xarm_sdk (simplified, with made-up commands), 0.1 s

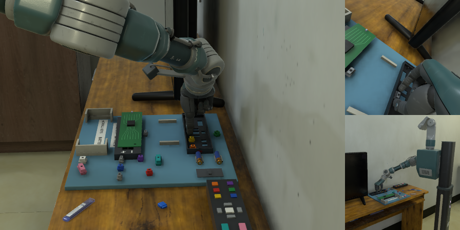R 607 -31 29, 0 4 -100, 29 96 4, 7, tips 15 31 124, 15 62 125, 7 44 68, -10 41 61, -22 40 55. Base. Camera 253 -1047 516, 27 88 -39, 95 -30 -1
arm.set_servo_cartesian([607.2, -30.7, 29.1, 177.6, -0.7, 163.4])
arm.set_gripper_position(61)
arm.move_thumb(14.7, 30.8, 124.2)
arm.move_index(15.3, 62.0, 125.2)
arm.move_middle(6.8, 43.5, 68.0)
arm.move_ring(-9.5, 41.3, 60.9)
arm.move_little(-21.6, 40.3, 55.2)
base.move(0.0, 0.0, 0.0)

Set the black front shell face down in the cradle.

arm.set_servo_cartesian([607.1, -30.8, 41.3, 177.6, -0.7, 163.4])
arm.set_gripper_position(73)
arm.move_thumb(14.8, 30.1, 124.2)
arm.move_index(14.7, 63.3, 125.1)
arm.move_middle(6.8, 43.6, 69.7)
arm.move_ring(-9.6, 39.3, 63.5)
arm.move_little(-20.6, 38.3, 58.2)
base.move(-0.1, 0.1, 0.0)
